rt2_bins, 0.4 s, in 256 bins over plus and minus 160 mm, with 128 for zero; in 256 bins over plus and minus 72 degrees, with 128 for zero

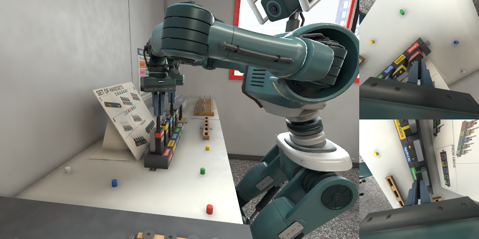R 455 -190 193, 0 0 -100, 100 -2 0, 7. L 452 81 195, 0 0 -100, 81 59 0, 8. Base. Camera 288 727 346, 13 -96 -26, -99 -14 2

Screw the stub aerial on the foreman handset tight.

0 128 128 128 128 128 37 255 129 128 128 128 128 43 254 128 128 128
